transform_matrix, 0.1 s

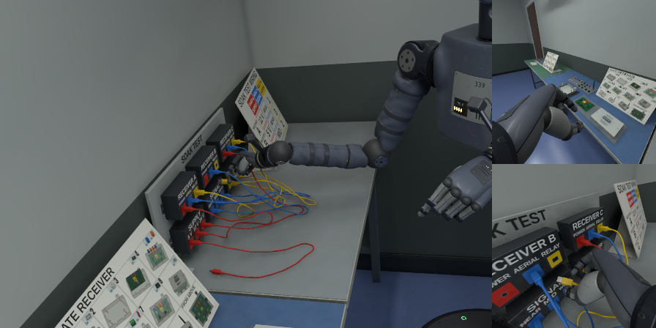R 553 -598 126, 70 -31 -65, -32 -94 11, 14, tips 15 26 124, 15 68 125, 7 44 74, -10 40 66, -22 39 60. L 533 277 384, 41 -52 -75, -89 -40 -21, 11, tips 15 -28 124, 15 -65 126, 6 -43 74, -10 -40 66, -22 -39 59. Base. Camera 1181 953 953, -37 -82 -43, -87 47 -15
right matrix: 0.644 -0.316 0.697 0.553 -0.124 -0.942 -0.313 -0.598 0.755 0.115 -0.646 0.126; gripper: 0.014; thumb: 0.015 0.026 0.124; index: 0.015 0.068 0.125; middle: 0.007 0.044 0.074; ring: -0.010 0.040 0.066; little: -0.022 0.039 0.060
left matrix: 0.191 -0.891 0.412 0.533 -0.751 -0.403 -0.524 0.277 0.632 -0.209 -0.746 0.384; gripper: 0.011; thumb: 0.015 -0.028 0.124; index: 0.015 -0.065 0.126; middle: 0.006 -0.043 0.074; ring: -0.010 -0.040 0.066; little: -0.022 -0.039 0.059
base: 0.000 0.000 0.000

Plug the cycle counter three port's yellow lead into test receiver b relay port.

right matrix: 0.630 -0.311 0.712 0.556 -0.098 -0.941 -0.324 -0.599 0.770 0.134 -0.623 0.119; gripper: 0.015; thumb: 0.016 0.026 0.124; little: -0.021 0.040 0.060
left index: 0.015 -0.064 0.126
